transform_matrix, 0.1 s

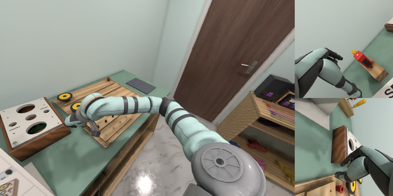R 547 -73 103, 31 -16 -94, 53 85 3, 9, tips 12 24 105, 13 55 105, 5 37 62. L 480 453 317, 14 3 -99, -97 -20 -14, 61, tips 13 11 103, 13 -89 104, 5 -37 63. Base. Head -43 29. Camera 183 -61 528, 51 -60 -62, -66 -73 16
right matrix: -0.790 0.530 0.309 0.547 0.505 0.847 -0.164 -0.073 -0.348 0.027 -0.937 0.103; gripper: 0.009; thumb: 0.012 0.024 0.105; index: 0.013 0.055 0.105; middle: 0.005 0.037 0.062
left matrix: 0.204 -0.970 0.135 0.480 -0.979 -0.202 0.025 0.453 0.003 -0.137 -0.991 0.317; gripper: 0.061; thumb: 0.013 0.011 0.103; index: 0.013 -0.089 0.104; middle: 0.005 -0.037 0.063
base: 0.000 0.000 0.000
head: -0.749 0.501

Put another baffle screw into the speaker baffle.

right matrix: -0.757 0.588 0.284 0.533 0.554 0.809 -0.197 -0.120 -0.346 0.008 -0.938 0.095
left matrix: 0.204 -0.970 0.135 0.480 -0.979 -0.203 0.026 0.453 0.002 -0.137 -0.991 0.317; index: 0.014 -0.089 0.104; middle: 0.006 -0.036 0.063
head: -0.747 0.501
